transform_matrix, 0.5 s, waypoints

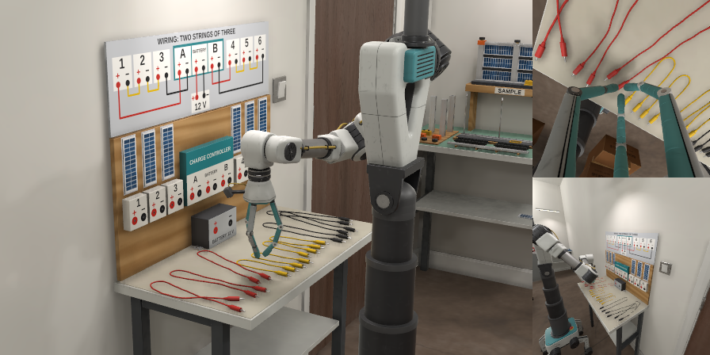R 377 -16 876, -1 0 -100, 9 -100 0, 13, tips 0 -13 199, 11 6 200, -11 6 200. Base. Camera -625 1631 1631, 49 -83 -27, -86 -51 0
matrix: 0.996 0.090 -0.010 0.377 0.090 -0.996 -0.001 -0.016 -0.010 0.000 -1.000 0.876; gripper: 0.013; thumb: 0.000 -0.013 0.199; index: 0.011 0.006 0.200; middle: -0.011 0.006 0.200
base: 0.000 0.000 0.000

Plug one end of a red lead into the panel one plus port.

matrix: 0.950 -0.313 0.004 0.394 -0.313 -0.950 0.001 0.004 0.004 -0.002 -1.000 0.815; thumb: 0.000 -0.013 0.200
